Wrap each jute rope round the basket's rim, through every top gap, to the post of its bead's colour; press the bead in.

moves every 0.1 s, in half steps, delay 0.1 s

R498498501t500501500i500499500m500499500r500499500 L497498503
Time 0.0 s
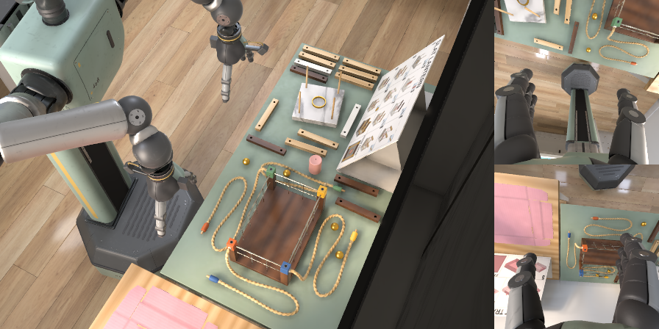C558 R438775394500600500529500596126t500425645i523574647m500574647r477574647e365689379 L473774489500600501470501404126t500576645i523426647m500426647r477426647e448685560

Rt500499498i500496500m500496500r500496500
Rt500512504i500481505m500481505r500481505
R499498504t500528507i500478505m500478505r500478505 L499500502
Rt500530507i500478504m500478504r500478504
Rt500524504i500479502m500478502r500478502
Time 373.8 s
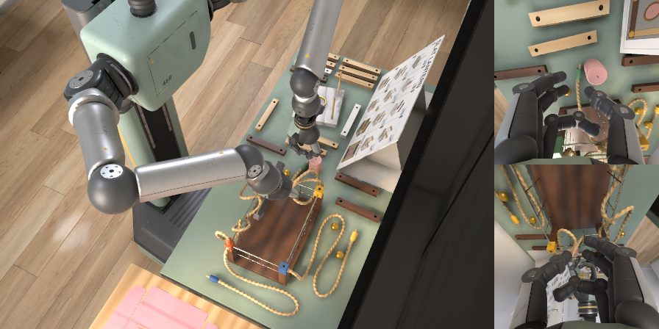C558 R502811421517591537410500543015t500483645i523520647m500516647r477479597e418723376 L520838469500600500576500435023t500521645i523476646m500480646r477522598e539724527

L498502499
hold
hold
hold
L489516493512520487500
L483534485521538477500
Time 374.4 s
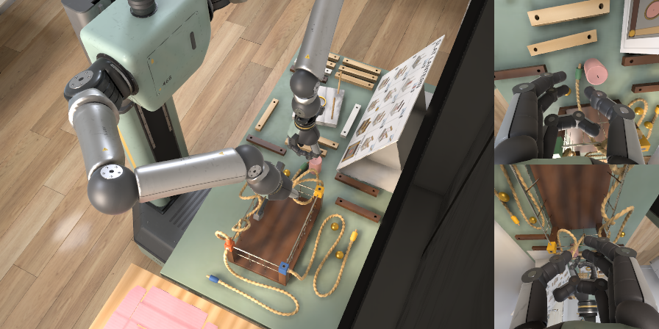C558 R502811421517591537410500543015t500483645i523520647m500516647r477479597e418723376 L520839468500600500576500435023t500521645i523476646m500480646r477522598e539724527

L484542483520538479500
L492544492514526485500
L499544502507512491500
L506542510501504496500
L506534508e508540500
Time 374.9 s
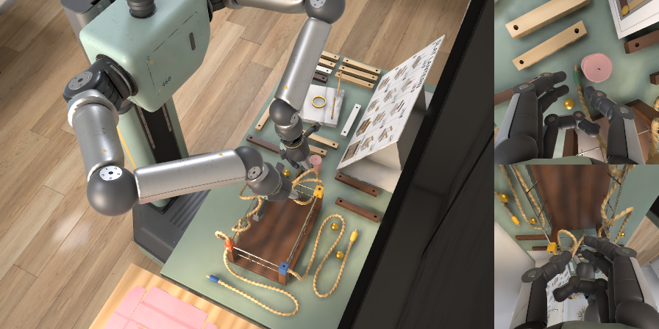C558 R501811421517591537410500543015t500483645i523520647m500516647r477479597e418723376 L518849466517598512557501418023t500521645i523476646m500480646r477522598e531729506

L503524505e509538505
L503518503e509534507
L503516503e507526506
L501510504e503516503
Le503510503
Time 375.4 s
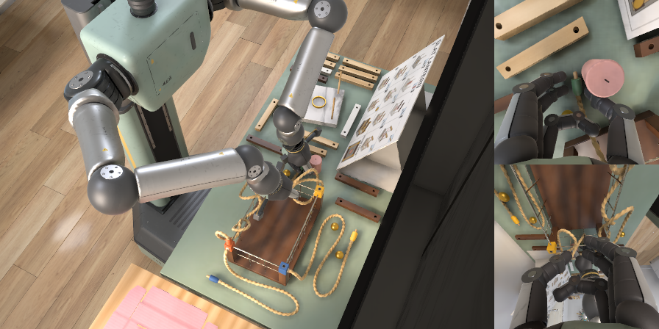C558 R502811421517591537410500543015t500483645i523520647m500516647r477479597e418723376 L519856466517598512557500417023t500521644i523476646m500480646r477522598e533737507

Lt500501501
Lm500500501
Lm500500502
L499502504t500500502
hold
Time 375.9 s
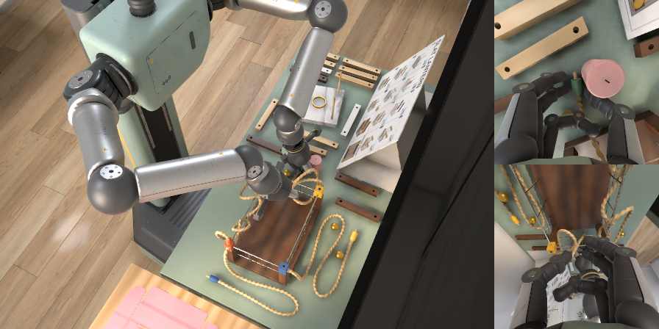C558 R501811421517591537410500543015t500483645i523520647m500516647r477479597e418722376 L519856467517598511556499417023t500521645i523476646m500481646r477522598e533738507

L499502502
Lt500500499m500499499
Lt500501498m500497499
Lt500501497m500495499
L499502504t500495498m500507500
Lt500491499m500507500
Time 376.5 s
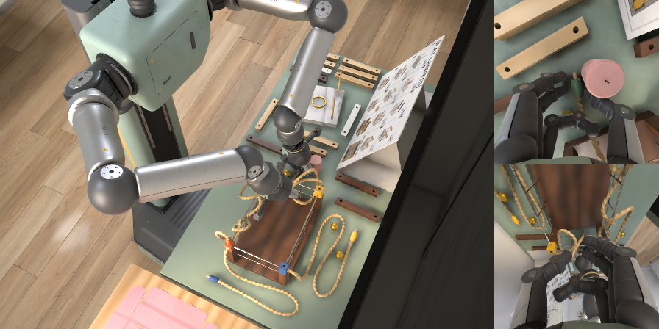C558 R502811421517591537410500543015t500483645i523520647m500516647r477479597e418722376 L519856467517598512557500417023t500521644i523476646m500480646r477522598e533738507

Lt500493501m500507500
Lt500498501
Lt500500502
Lt500501502
Lt500501503
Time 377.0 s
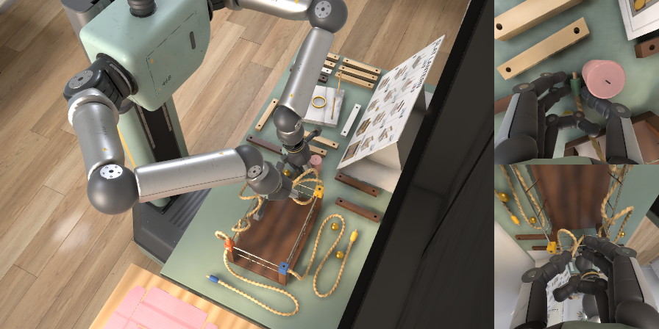C558 R502811421517591537410500543015t500483645i523520647m500516647r477479597e418722376 L519856467517598512557500418013t500515644i523476646m500485646r477522598e533738507

Lt500502502
Lt500504502
Lt500505501
Lt500506500
Lt500507500
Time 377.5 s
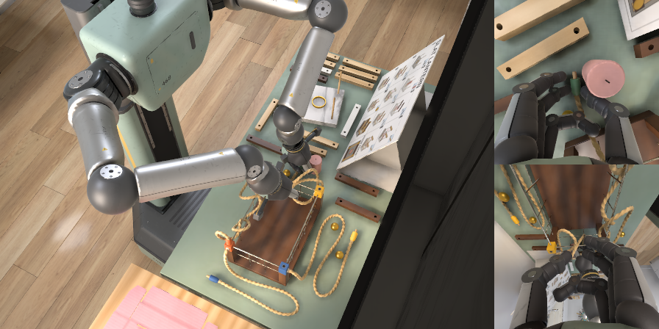C558 R502811421517591537410500543015t500483645i523520647m500516647r477479597e418722376 L519856467517598512556500417013t500515645i523476646m500485647r477522598e533738508

Lt500507499
Lt500505499
Lt500503500m500503499
L498494499t500499501
L496486499t500494502
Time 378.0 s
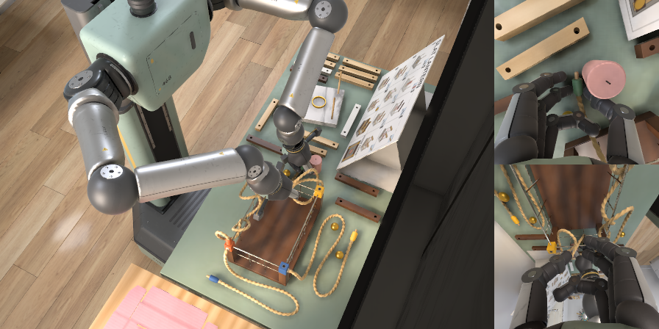C558 R502811421517591537410500543015t500483645i523520647m500516647r477479597e418722376 L519856467517598512557500418015t500520644i523476646m500487646r477522598e533738507

L491470493t500494501m500502500
L486454490t500497500
L485446488
L485446486
L490460491
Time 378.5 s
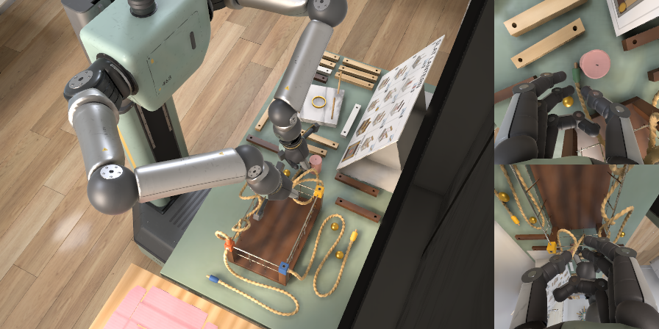C558 R502811421517591537410500543015t500483645i523520647m500516647r477479597e418722376 L517846464517598512557500418009t500516645i523476646m500489646r477522598e532732507

hold
hold
hold
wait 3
L499498504
hold
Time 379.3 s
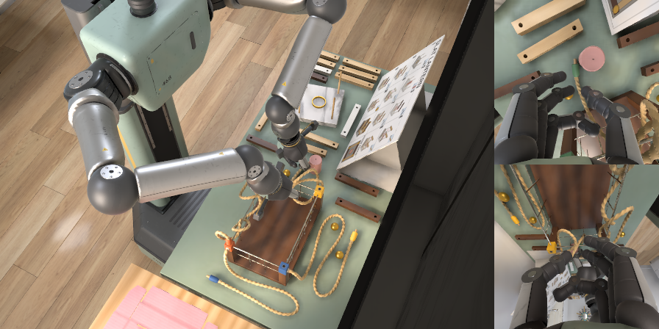C558 R502811421517591537410500543015t500483645i523520647m500516647r477479597e418722376 L516843463517598512557500418009t500516645i523476646m500489646r477522598e532729507

hold
L499498502t500505500m500499500
Lm500493500
Lm500493501
Lm500493501
hold
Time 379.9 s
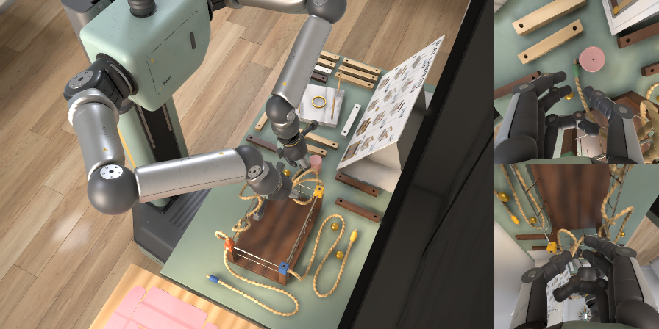C558 R502811421517591537410500543015t500483645i523520647m500516647r477479597e418722376 L516843463517598512557500418019t500520645i523476646m500484646r477522598e532729507

Lm500497500
hold
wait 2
L509524513
L516546523
L516548523
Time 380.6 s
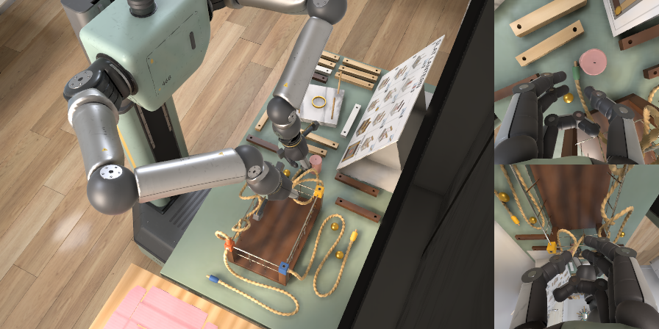C558 R501811421517591537410500543015t500483645i523520647m500516647r477479597e418722376 L517846465517598512557500418023t500521645i523476646m500480646r477522598e532731507

L512538516
L508530510
L503522505
Le496504493
L499502502
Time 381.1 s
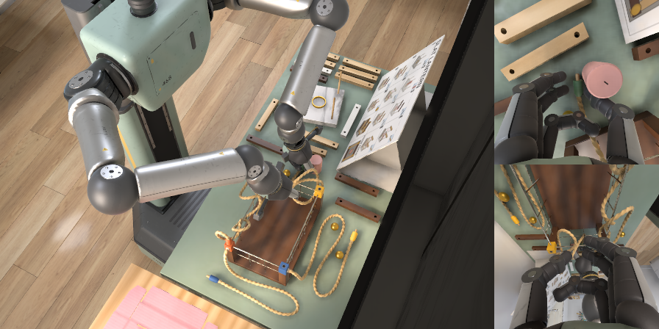C558 R502811421517591537410500543015t500483645i523520647m500516647r477479597e418723376 L520856468517598512557500418023t500521645i523476646m500480646r477522598e534737508

hold
hold
Lt500495500m500505501
Lm500506500
Lt500496500m500507499
Lm500508498
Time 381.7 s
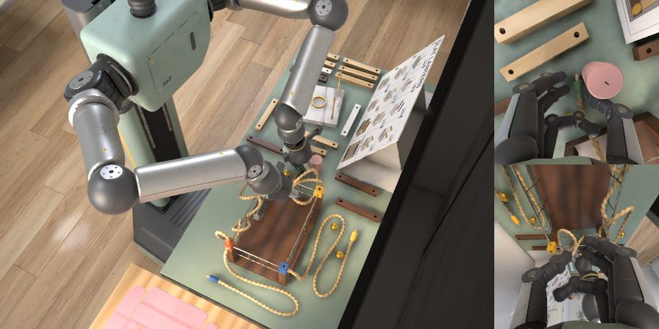C558 R502811421517591537410500543015t500483645i523520647m500516647r477479597e418723376 L520855468517598512557500418017t500518645i523476646m500483647r477522598e534737508

Lm500508498
Lm500507499
Lt500499500m500507499
Lt500497499m500508498
Lt500496499m500509497
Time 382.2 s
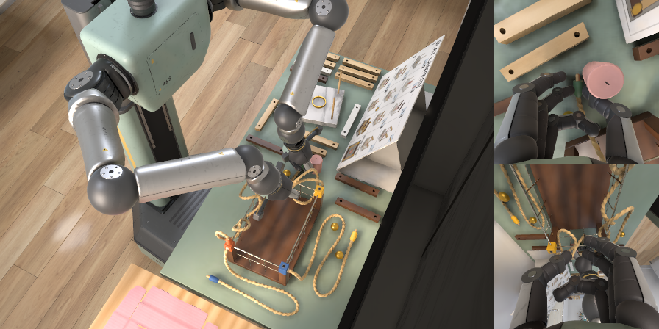C558 R502811421517591537410500543015t500483645i523520647m500516647r477479597e418723376 L520855468517598512557500418010t500518645i523476646m500490646r477522598e534737508

L499500502t500495498m500510495
Lt500493498m500511495
Lt500492497
hold
L498492499
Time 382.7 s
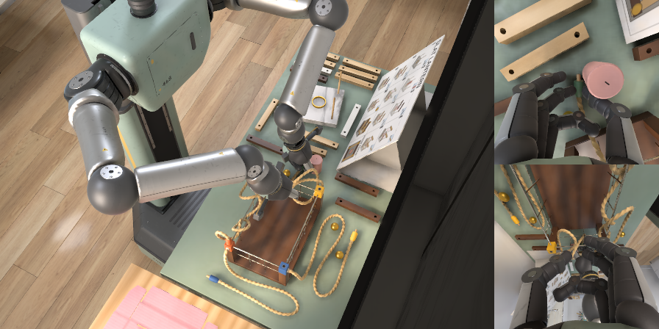C558 R502811421517591537410500543015t500483645i523520647m500516647r477479597e418723376 L520855468517598512557500418008t500517645i523476646m500492645r477522598e534737508

L495482496
L489468493
L489454489t500504502m500498501
L487446488
L485446488t500503501
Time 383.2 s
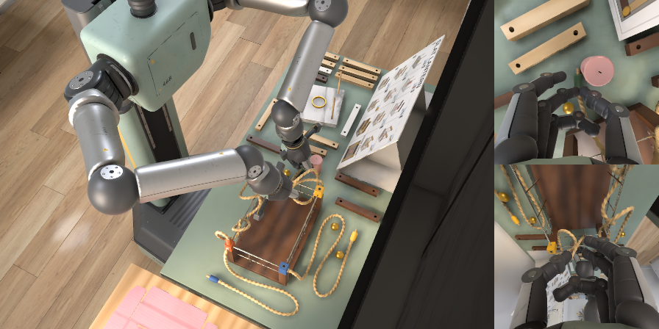C558 R502811421517591537410500543015t500483645i523520647m500516647r477479597e418723376 L518847465517598512557500418000t500514644i523476646m500497644r477522598e533731508

L491466493
hold
hold
hold
L497498503
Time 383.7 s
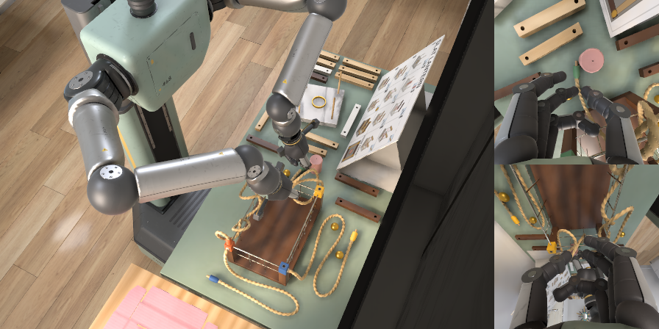C558 R502811421517591537410500543015t500483645i523520647m500516647r477479597e418723376 L517842464517598512557500418002t500516645i523476646m500496644r477522598e532728508

Lt500505500m500493501
hold
Lm500493501
Lm500492501
Lm500492501
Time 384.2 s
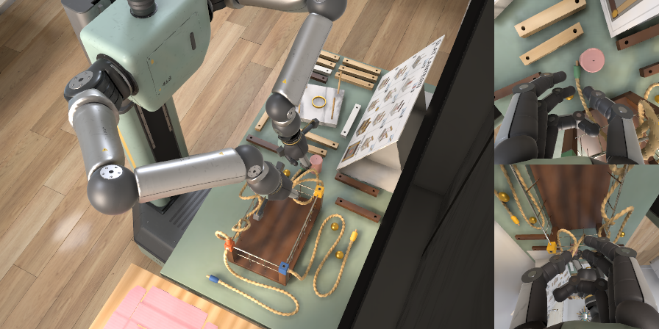C558 R502811421517591537410500543015t500483645i523520647m500516647r477479597e418723376 L516842464517598512557500418013t500520645i523476646m500489645r477522598e532728508

Lm500492501
Lm500495501
hold
hold
hold
L513514512492512514500
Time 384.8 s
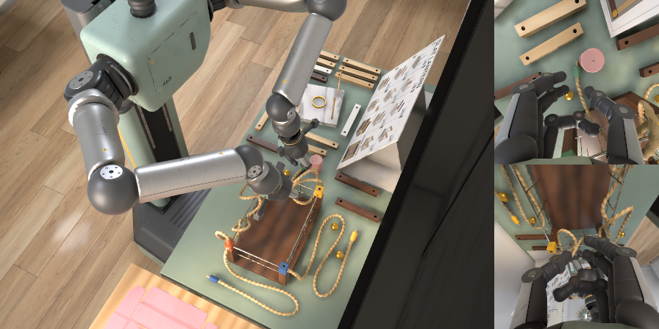C558 R502811421517591537410500543015t500483645i523520647m500516647r477479597e418723376 L516842464517598512557500418022t500521645i523476646m500481646r477522598e532728508

L523532523484524527500
L523544523485520523500
L513544514491510512500
L503538505497504503500
L498528499
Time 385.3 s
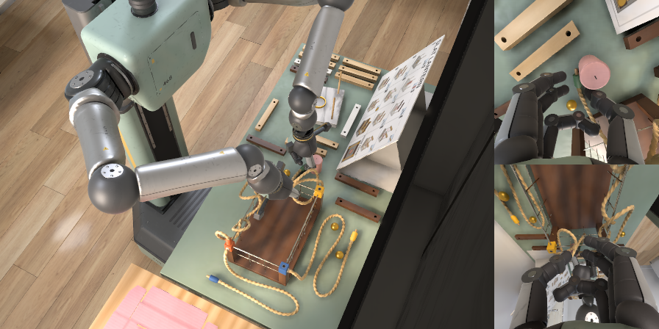C558 R502811421517591537410500543015t500483645i523520647m500516647r477479597e418723376 L520851468503600502545500411022t500521645i523476646m500481646r477522598e539736521

L498522499
L499518502
L499512504
hold
Lt500501500
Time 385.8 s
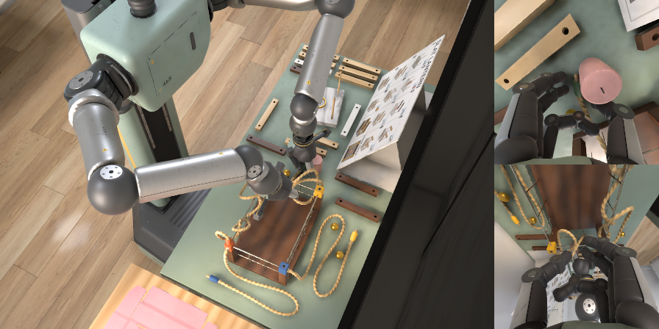C558 R502811421517591537410500543015t500483645i523520647m500516647r477479597e418723376 L520856467503600502545500411022t500521645i523476646m500481646r477522598e539739520

hold
Lm500505501
Lt500494500m500506500
Lt500491501m500505501
L500500500t500494500m500506500
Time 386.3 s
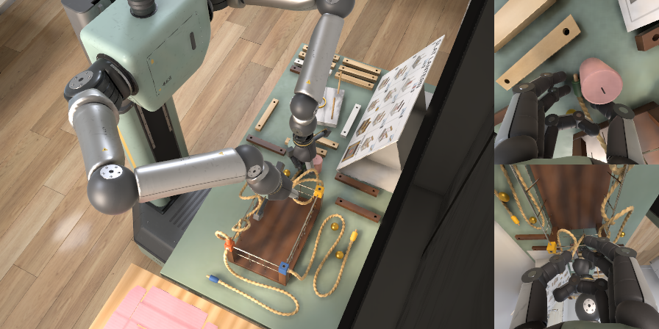C558 R502811421517591537410500543015t500483645i523520647m500516647r477479597e418723376 L520856467503600502545500411017t500519645i523476646m500484647r477522598e539739520

Lm500507499
Lm500508498
Lt500499499
Lt500499498
hold
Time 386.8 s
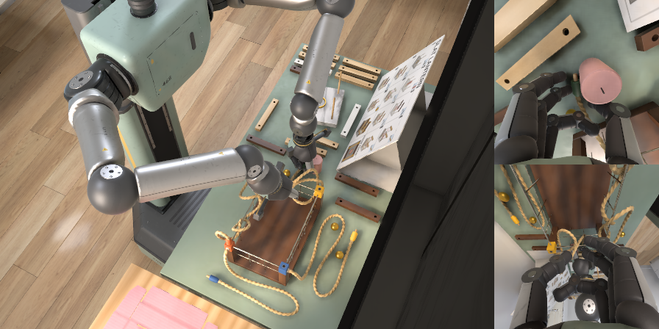C558 R502811421517591537410500543015t500483645i523520647m500516647r477479597e418723376 L520856467503600502545500411013t500517645i523476646m500486647r477522598e539739520

Lt500497498
Lt500496498
Lt500495498
Lt500494499
Lt500494499
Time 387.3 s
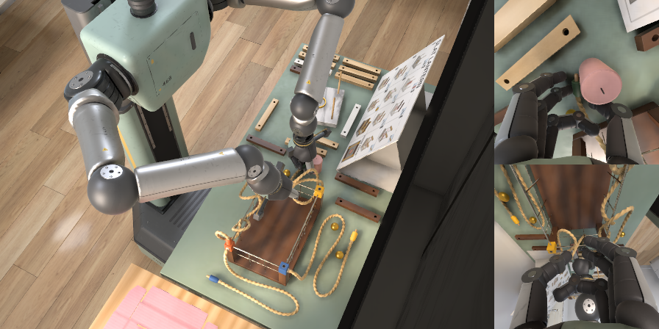C558 R502811421517591537410500543015t500483645i523520647m500516647r477479597e418723376 L520856467503600502545500411012t500517644i523476646m500487647r477522598e539739520

L498492499t500493500
L495482496e497486495
L490466491t500494500e495474495
L487452488t500495499
L485446488t500497498
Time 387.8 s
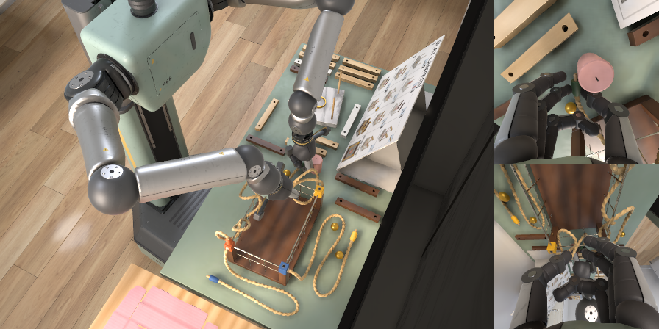C558 R502811421517591537410500543015t500483645i523520647m500516647r477479597e418723376 L519850465503600502545500411011t500515646i523476646m500486648r477522598e538734520

L485446488
L491466493
hold
hold
hold
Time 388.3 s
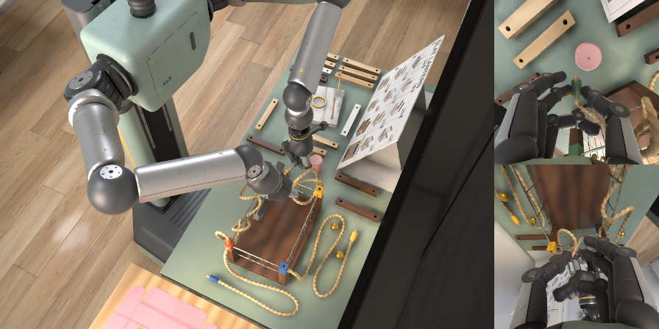C558 R502811421517591537410500543015t500483645i523520647m500516647r477479597e418723376 L517843463503600502545500411012t500515645i523476646m500486648r477522598e537730519

hold
L503476528516478488500
L508452552529456477500
L505434549535446470500e454446433
L501428534537444471500e429428412
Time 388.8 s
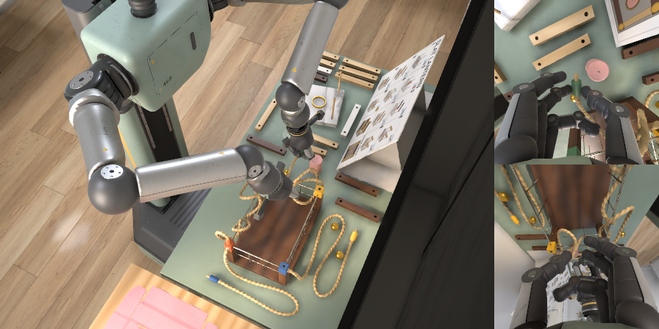C558 R502811421517591537410500543015t500483645i523520647m500516647r477479597e418723376 L519837470512598517563506422012t500515645i523476646m500486648r477522598e535726516

L500420516539444471500e405422399
L495416503539446471500e391432399
L493412494537448471500e375448397
L492416490534452474500e372466409
L496432505522468481500e410472448
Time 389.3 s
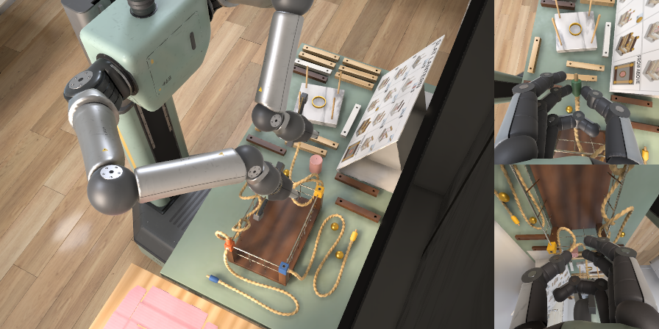C558 R502811421517591537410500543015t500483645i523520647m500516647r477479597e418722376 L518814473518580556593504465012t500515645i523476646m500486648r477522598e510708492

L502452521511484491500e461474491
L506474524
L503492513
hold
hold
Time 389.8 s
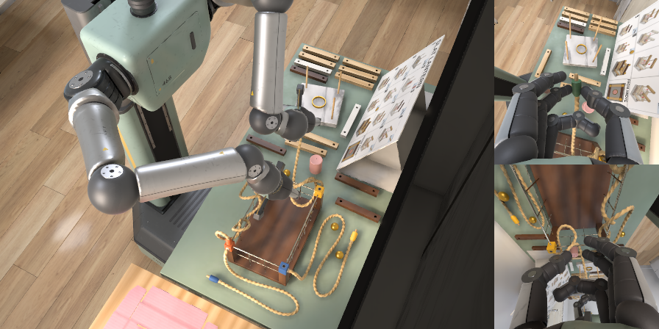C558 R502811421517591537410500543015t500483645i523520647m500516647r477479597e418723376 L519805476516575564597500476012t500515645i523476646m500486648r477522598e498702487

hold
hold
L500498508
L503488518
L505478526
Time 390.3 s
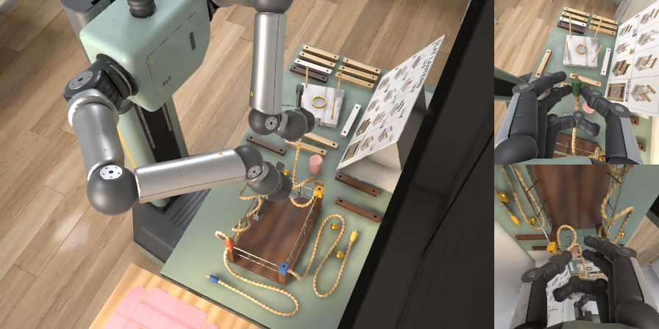C558 R502811421517591537410500543015t500483645i523520647m500516647r477479597e418723376 L518805476516575565597500475012t500515645i523476646m500486648r477522598e498702487

L506474531e497472520
L506474531e486468519
L506474533e490470520
L506476531e499478520
L505484520
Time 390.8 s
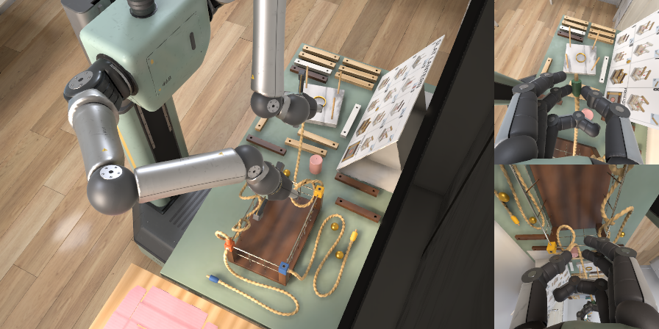C558 R501811421517591537410500543015t500483645i523520647m500516647r477479597e418723376 L520799484516575564597500475012t500515645i523476646m500486648r477522598e498694493

hold
hold
hold
hold
L503486518
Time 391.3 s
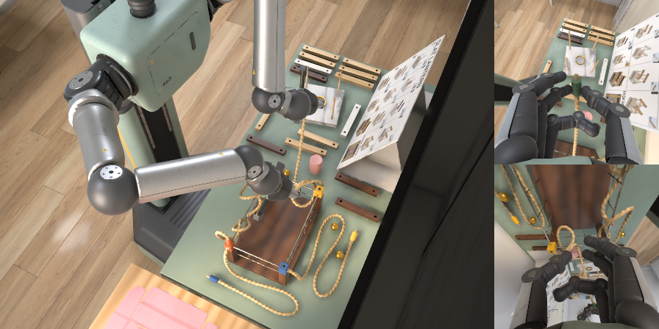C558 R502811421517591537410500543015t500483645i523520647m500516647r477479597e418723376 L521797485516575564597500476012t500515645i523476646m500486648r477522598e498692495

L507474533
L508470539
L508470539
L506470537
L507470535
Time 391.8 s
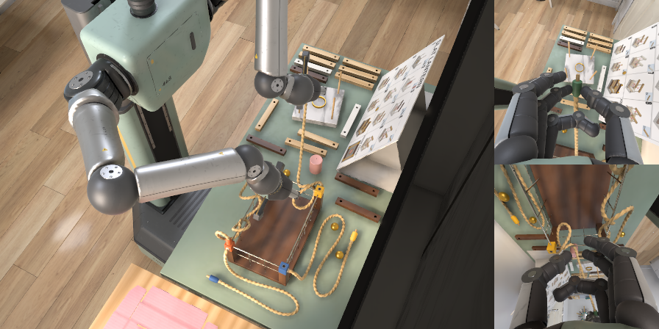C558 R502811421517591537410500543015t500483645i523520647m500516647r477479597e418723376 L523791493516575564597500475008t500514645i523476646m500489647r477522598e499687502

L504482522t500503501
hold
hold
Lt500502500
hold
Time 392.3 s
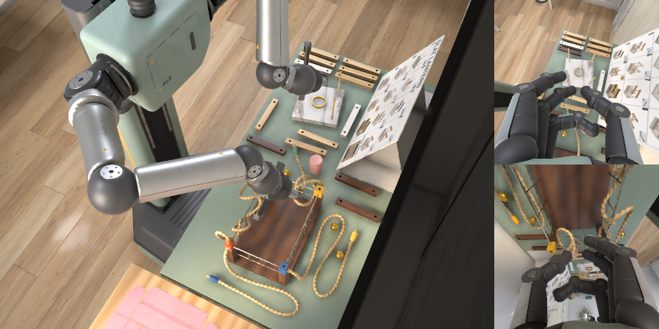C558 R502811421517591537410500543015t500483645i523520647m500516647r477479597e418723376 L524788496516575564597500476006t500516645i523476646m500492646r477522598e499683506

hold
hold
hold
hold
hold
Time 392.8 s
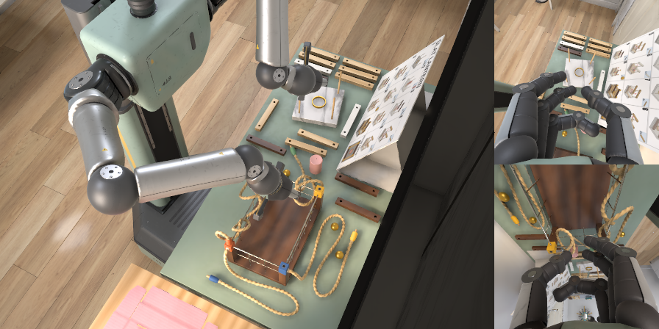C558 R502811421517591537410500543015t500483645i523520647m500516647r477479597e418723376 L524788496516575564597500476007t500516645i523476646m500492646r477522598e499684506

hold
Lt500505500m500494500
hold
Lm500494500
Lm500493501
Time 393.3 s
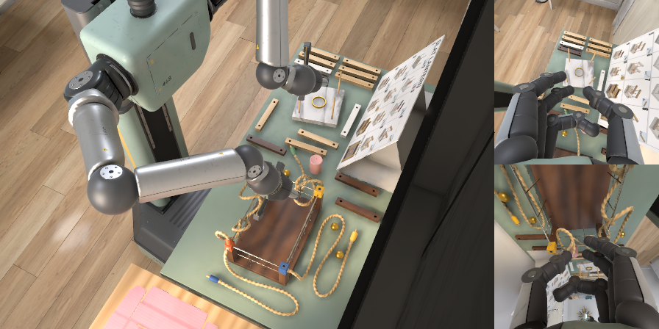C558 R502811421517591537410500543015t500483645i523520647m500516647r477479597e418723376 L524788496516575564597500476014t500520645i523476646m500488646r477522598e499684506

Lm500493501
Lm500495501
hold
hold
hold
L493532496486490498500
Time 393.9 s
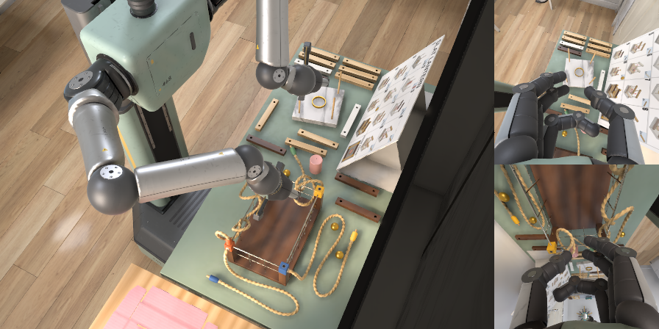C558 R502811421517591537410500543015t500483645i523520647m500516647r477479597e418723376 L524788496516575564597500476023t500521645i523476646m500481647r477522598e499684506

L487566488473480499500
L487582486469476500500e575536535
L488580484469476500500e571540536
L484580483467476499500e583558546
L483578485467476499500e582568549
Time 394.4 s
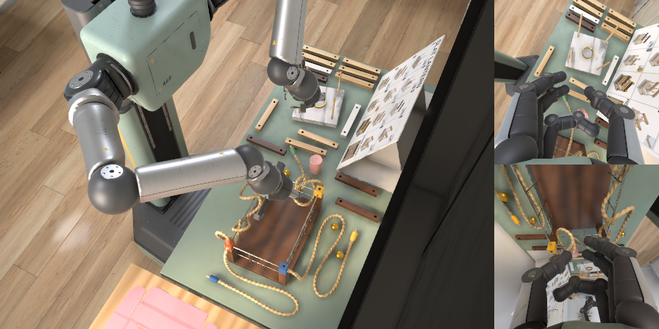C558 R502811421517591537410500543015t500483645i523520647m500516647r477479597e418722376 L520807491506588547600496494023t500521645i523476646m500481647r477522598e514691513

L483578485468476497500e577578550
L484580483468474497500e570582548
L485580486469476500500e563588550
L485578486469476500500e551582547
L483580485467476499500
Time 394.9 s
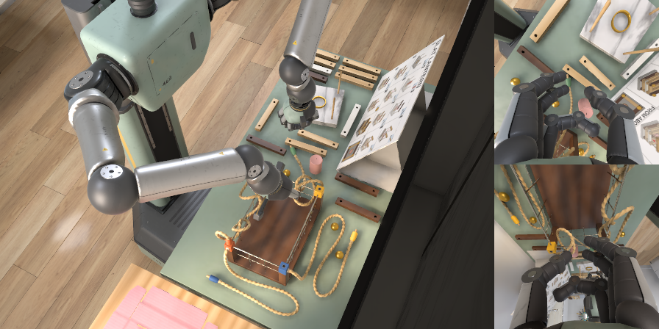C558 R502811421517591537410500543015t500483645i523520647m500516647r477479597e418723376 L516831486499598518598497522023t500521645i523476646m500481647r477522598e536716529

L485572486469478498500
L489544493482486499500
hold
L498500499
hold
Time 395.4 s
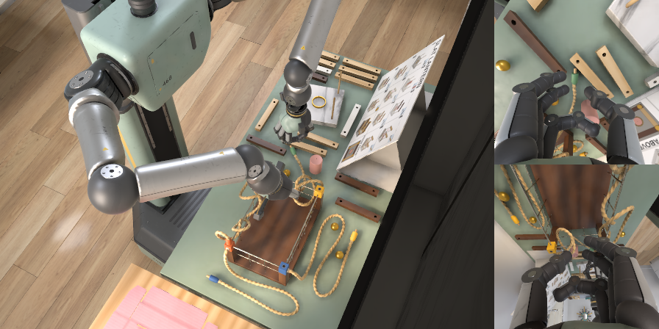C558 R502811421517591537410500543015t500483645i523520647m500516647r477479597e418723376 L514842483498600503595500532023t500521645i523476646m500481647r477522598e540725534

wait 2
Lt500498500i500506500m500501500
hold
Li500506500
Li500505500
Li500503500
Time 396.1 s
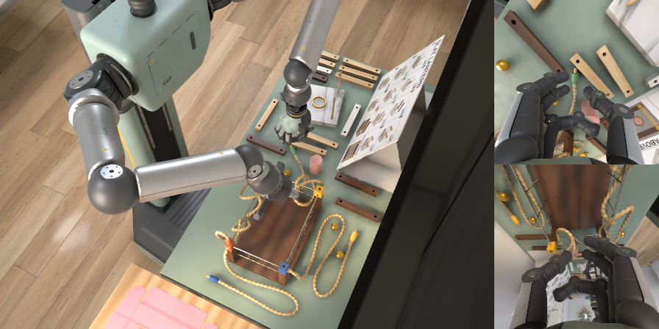C558 R502811421517591537410500543015t500483645i523520647m500516647r477479597e418723376 L514842483498600503595500532020t500520645i523481646m500482647r477522598e540725534

hold
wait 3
L499518498500502500500e505524495
L497538495e509550490
L498548493501502498500e509556484
L498546493499504498500e507550489
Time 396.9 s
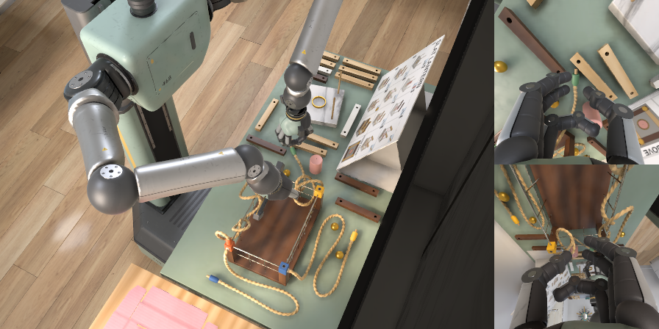C558 R502811421517591537410500543015t500483645i523520647m500516647r477479597e418722376 L514847482498600504595500531020t500519645i523484646m500482647r477522598e542732532

L497526495
L498508501
L498498501500500500500
hold
hold
